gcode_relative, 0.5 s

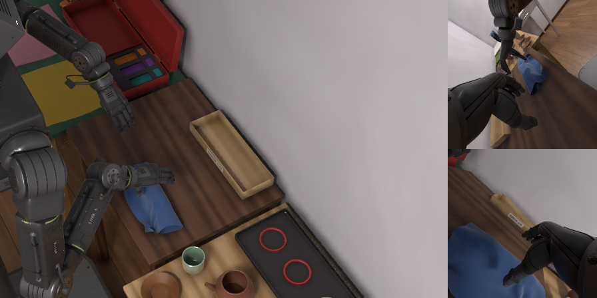R 377 -96 878, 24 -1 -97, 97 0 24, 81, tips 13 -8 104, 18 86 105, 3 87 105, -11 88 102, -24 86 87. L 374 117 927, 18 -2 -98, -1 100 -2, 53, tips 13 -6 104, 18 -72 105, 4 -72 105, -10 -72 102, -24 -74 92. Base. Camera -61 -1050 2373, 35 51 -79, 85 -52 5

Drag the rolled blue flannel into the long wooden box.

T1 G91 G1 X3.9 Y-0.2 Z-42.3 A0.4 B3.8 C-1.4 S68.3
T1 M100 (thumb) 0.1 4.7 0.2
T1 M100 (index) -0.1 -1.8 0.0
T1 M100 (middle) 0.1 -4.4 -0.1
T1 M100 (ring) 0.1 -4.5 0.1
T1 M100 (little) 0.0 -3.9 1.7
T2 G91 G1 X0.0 Y0.0 Z0.0 A0.0 B0.0 C0.0 S52.8
